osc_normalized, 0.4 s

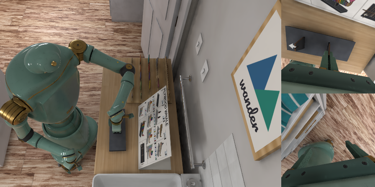R 320 -221 610, 0 0 -100, 0 -100 0, 110. L 489 41 889, 1 0 -100, 56 -83 0, 4. Base. Camera 842 -410 2200, -24 48 -85, 85 52 5

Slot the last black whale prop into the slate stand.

[0.000, 0.000, 0.000, 0.000, 0.000, 0.000, -1.00, -0.002, 0.003, -0.115, 0.013, -0.005, 0.000, 1.00, 0.000, 0.000, 0.000]
